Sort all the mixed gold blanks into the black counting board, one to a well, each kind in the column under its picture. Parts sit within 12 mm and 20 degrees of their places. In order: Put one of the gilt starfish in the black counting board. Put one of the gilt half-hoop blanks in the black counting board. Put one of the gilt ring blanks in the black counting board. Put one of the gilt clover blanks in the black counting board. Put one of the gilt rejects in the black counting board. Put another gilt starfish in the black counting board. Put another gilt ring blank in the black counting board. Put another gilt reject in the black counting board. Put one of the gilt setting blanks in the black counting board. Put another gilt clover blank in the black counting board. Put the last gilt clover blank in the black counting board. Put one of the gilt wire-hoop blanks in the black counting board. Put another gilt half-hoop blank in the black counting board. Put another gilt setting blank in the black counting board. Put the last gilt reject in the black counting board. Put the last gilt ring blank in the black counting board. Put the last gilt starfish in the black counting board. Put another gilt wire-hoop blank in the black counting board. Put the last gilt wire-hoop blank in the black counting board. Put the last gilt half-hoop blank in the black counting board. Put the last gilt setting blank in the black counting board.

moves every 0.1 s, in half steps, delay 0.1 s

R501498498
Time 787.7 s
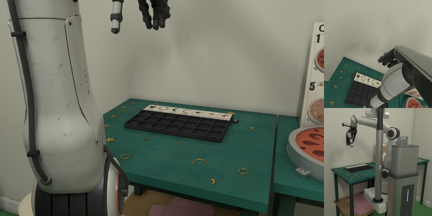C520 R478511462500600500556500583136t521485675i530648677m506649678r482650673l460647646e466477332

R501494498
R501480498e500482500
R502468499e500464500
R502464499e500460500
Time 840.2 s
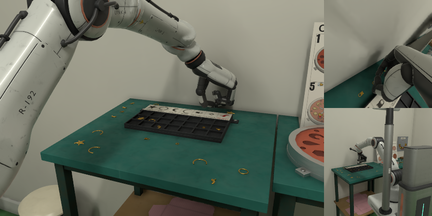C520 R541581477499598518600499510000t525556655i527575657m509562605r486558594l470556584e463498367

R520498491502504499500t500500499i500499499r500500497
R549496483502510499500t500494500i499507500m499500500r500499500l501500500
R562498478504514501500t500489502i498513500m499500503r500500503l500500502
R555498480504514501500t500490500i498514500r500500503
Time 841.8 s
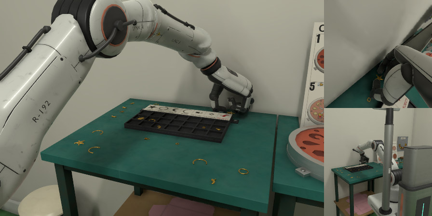C520 R554587476501598521600499499009t525545654i525589656m509562605r486557594l470555585e469505370

hold
hold
Rt500505501i501495501
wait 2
R499502498500502500500t500502500i500495500
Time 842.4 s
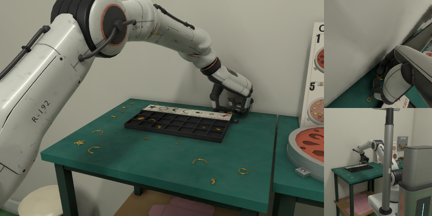C520 R554586476501598521600499499003t525549655i526585657m509561605r486557594l470555585e469505370

Rt500502500i500495500
Rt500502500i500495500
Rt500499500i500498500
Rt500500499i500498498m500500499r500500499l501500499
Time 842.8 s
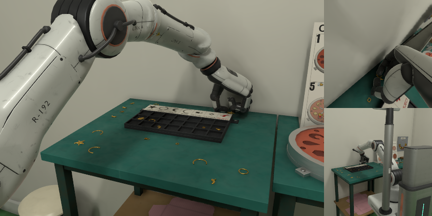C520 R555586476501598521600499499000t525550655i526581657m509561605r486557594l470555585e469505370

Rt500502499i500497498m500500496r500500496l501500496
Rt500503499m500500495
Rm500500495r500500496l501501496
Rm500500495r500500496l501501496
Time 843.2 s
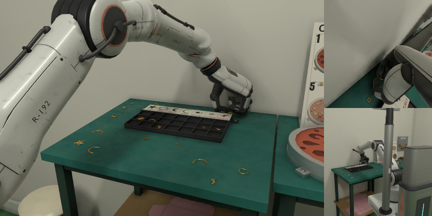C520 R555587476501598521600499499000t525550654i526581657m509562600r486557590l470556580e469505370

Ri501496499m500500496r500500496
Rm500500496r500501496l500501497
hold
R499494498
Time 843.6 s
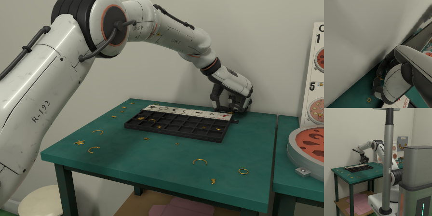C520 R555586476501598521600499499000t525550654i526581657m509562595r486558585l470557576e469505370

R499490498t500502499m500501500r499502499
R489480499500496500500i500498499r499501500
R471470499498488501500t500501500i500499500m500501501l500500501
R447470501498484499500t500501501i500499501m500500511r500498510l500498508
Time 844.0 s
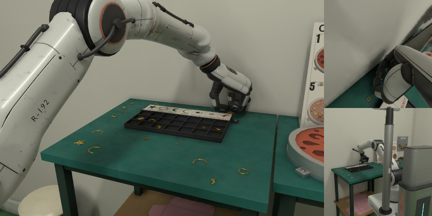C520 R552583476500598520600499503000t525552653i526578656m509562595r486559585l469557576e468503369

R457486501498490499500t500504501i500496501
R481496499498496501500t500504501r500499507l501499506
Rt499504501i500497500
Rt499504500
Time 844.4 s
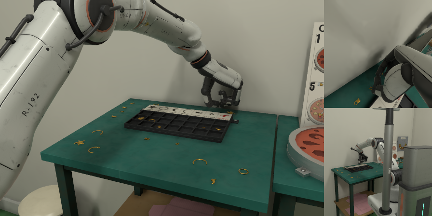C520 R546581477500598519600499507000t525556655i526575657m509562605r486557594l470556584e465500367

Rt500500499i500498499
R513502493504508499500t500498499i500500499
R531508486508518500500t500493500i499507499
R539512482508524500500t500489502i498512500
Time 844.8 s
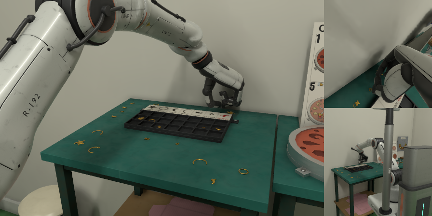C520 R549582476501598522600499501000t524554654i526577657m509562606r486557594l470556584e466500367

R535510485508524500500t500490500i498512500
R520504491506516500500
hold
R499498498i500501500
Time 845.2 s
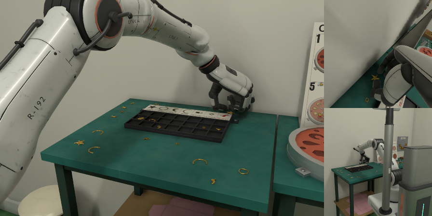C520 R554584474503597526599500489010t524544654i525588657m509562606r486557594l470556584e468502368

R499498498499500498500
hold
Rt500502500i500499500
R488498503491496506500t500501500
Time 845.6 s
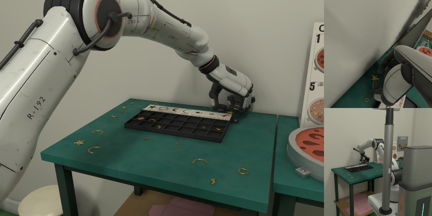C520 R554584474504597525599499489010t524544654i525589657m509562606r486557594l470556584e468502368

R472500511479488514500t500503499i500497499m500500498r500500499l500500499
R472500511481488513500t500503500i500497500m499500500r500501500l501500500
R486498504t500504500i500496500r500501500
R498502499499500502500t500499500i500500501m500500501r500500501l500500501
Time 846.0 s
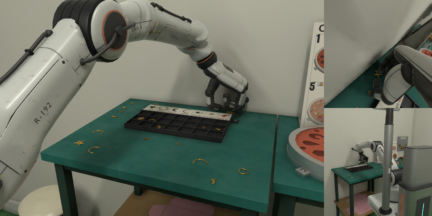C520 R549584475495599514600505495005t524548654i525586657m509562605r486557594l470556584e469508372

R499510498t501501500i501497499m500500499r500500499l500500499
R499512498t500501501i500498500m500500501r500499500l500500501
Rt500501500i500498499m499500500r500500499l501500500
Rt500503499i500497499m500500498r500500497l501500498
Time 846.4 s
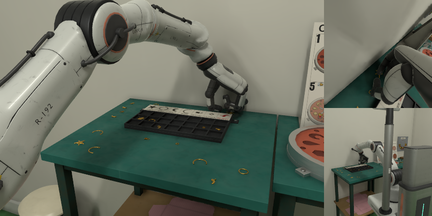C520 R549586475495599514600506495002t524549655i526583656m509562605r486557594l470556584e469508373

Rt501505497i501494498m500500495r500500496l501500496
Ri501495499r500500496
Rt500499501i499503502m500500503r500500503l500500502
Ri498506503m500500503r500500503
